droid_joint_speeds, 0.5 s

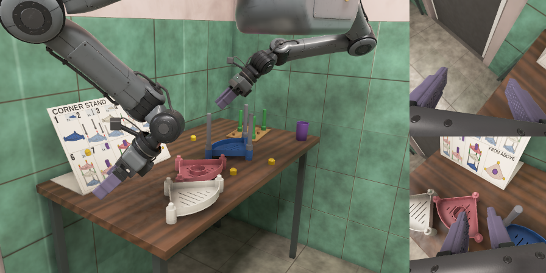R joints -17 59 -17 130 -32 -24 -134, 365 -191 974, 49 52 -70, 76 -65 5, 32. L joints 64 55 -135 124 -41 -91 8, 275 364 883, 56 45 -70, 62 -78 0, 94. Torso joints 622. Base. Camera -386 782 1245, 62 -72 -31, -76 -65 1

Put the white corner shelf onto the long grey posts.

[0.71, -0.47, -0.50, -0.25, -0.68, -0.04, -0.21, 0.66, 0.00, 0.00, 0.00, 0.00, 0.00, 0.00, 0.00, 0.00, 0.000, 0.000, 0.000, 0.000]
